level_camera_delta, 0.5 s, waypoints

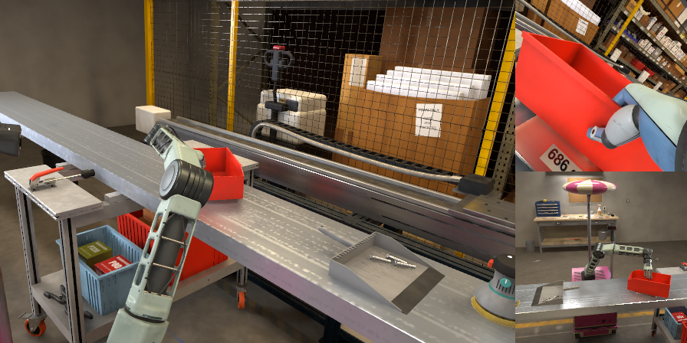R -198 503 1469, 18 95 26, 88 -27 39, 0, tips 14 28 104, 17 41 105, 4 39 104, -10 38 102, -22 39 91. Camera 1583, 2 32 95, 100 -6 0

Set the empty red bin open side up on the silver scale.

R500502500500500500524t499493499i500516500m499516501r500515501l499515501
